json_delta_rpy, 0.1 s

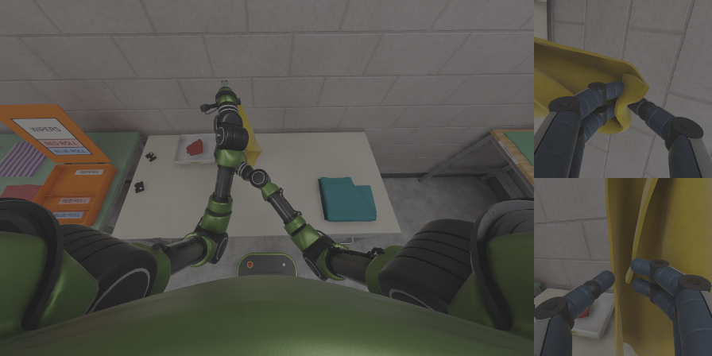R 609 160 1200, 95 30 -3, 30 -95 0, 17, tips 0 -17 145, 12 16 147, -12 16 147. L 672 144 1391, 89 16 -42, 42 8 91, 0, tips 0 10 145, 12 -7 146, -12 -6 147. Base. Head 0 62. Camera 98 1 1824, 47 0 -88, 0 -100 0

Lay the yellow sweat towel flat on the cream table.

{"right": {"position": {"x": 5.0, "y": 0.3, "z": -0.1}, "grip": 0.14}}
